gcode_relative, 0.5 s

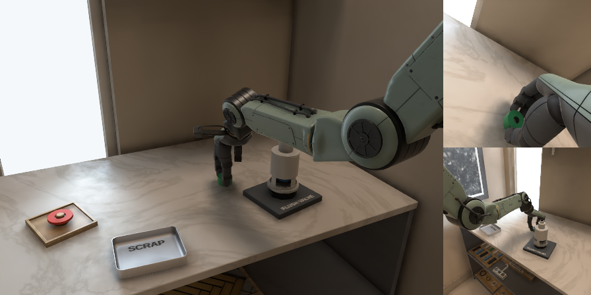R 736 111 42, -1 0 -100, 96 -26 -1, 30, tips 20 31 148, 31 80 150, 8 79 150, -14 51 67. Base. Camera -132 484 550, 84 -35 -41, -38 -92 1

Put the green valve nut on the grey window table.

G91 G1 X0.5 Y0.6 Z-17.6 A0.0 B0.0 C0.0 S14.7
M100 (thumb) 0.0 1.1 -0.2
